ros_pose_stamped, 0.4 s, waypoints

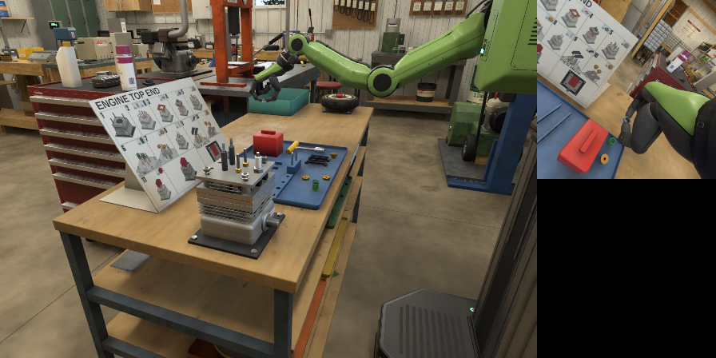R 740 -112 996, 6 1 -100, 99 9 6, 3, tips 18 33 106, 18 59 108, 6 43 65, -10 42 58. Base. Camera 315 983 1240, 32 -85 -42, -94 -35 -1
pose: {position: {x: 0.7402, y: -0.1121, z: 0.9955}, orientation: {x: 0.673, y: 0.739, z: 0.024, w: 0.019}}
gripper: {position: 0.0030}
thumb: {thumb_x: 0.0177, thumb_y: 0.0330, thumb_z: 0.1063}
index: {index_x: 0.0183, index_y: 0.0588, index_z: 0.1083}
middle: {middle_x: 0.0064, middle_y: 0.0434, middle_z: 0.0648}
ring: {ring_x: -0.0102, ring_y: 0.0416, ring_z: 0.0580}
base: {forward: 0.0000, left: 0.0000, turn_left: 0.000}

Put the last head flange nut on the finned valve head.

pose: {position: {x: 0.7412, y: -0.1113, z: 0.9955}, orientation: {x: 0.670, y: 0.742, z: 0.021, w: 0.022}}
gripper: {position: 0.0000}
thumb: {thumb_x: 0.0183, thumb_y: 0.0359, thumb_z: 0.1051}
index: {index_x: 0.0192, index_y: 0.0542, index_z: 0.1058}
middle: {middle_x: 0.0064, middle_y: 0.0434, middle_z: 0.0647}
ring: {ring_x: -0.0101, ring_y: 0.0413, ring_z: 0.0585}
base: {forward: 0.0000, left: 0.0000, turn_left: 0.201}
